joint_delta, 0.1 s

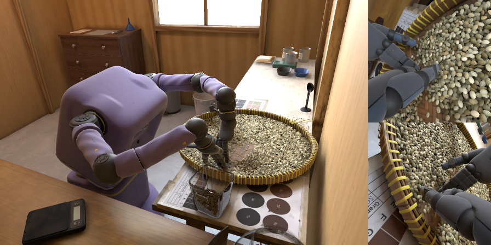R joints 116 41 -74 87 93 -79 -43, 696 -215 32, 24 -27 -93, 14 96 -24, 23, tips 62 75 74, 26 113 100, 7 113 100. L joints 126 -3 -87 52 96 -75 -43, 710 -46 38, 29 32 -90, 2 94 33, 23, tips 63 -75 73, 26 -114 100, 7 -114 100. Torso joints 41. Camera 932 -944 649, -37 80 -48, 92 40 -5

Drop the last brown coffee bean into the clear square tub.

R499499500500499501501501t500500500i500500500m500500500 L500500500500500500500499t500500500i500500500m500500500
